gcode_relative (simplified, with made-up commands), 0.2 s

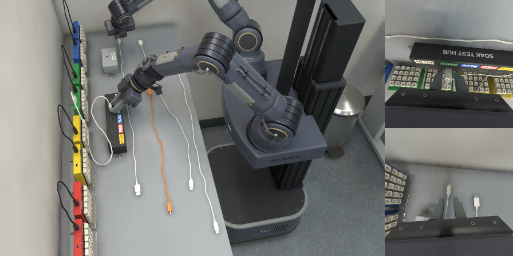R 538 -428 69, 9 -48 -87, -98 -19 0, 22. L 587 -41 67, 71 0 -71, 0 100 0, 26. Base. Camera 493 912 1123, -12 -60 -79, -98 19 0

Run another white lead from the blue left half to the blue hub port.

T2 G91 G1 X-9.2 Y0.1 Z9.7 A0.7 B0.5 C-0.5 S22.8
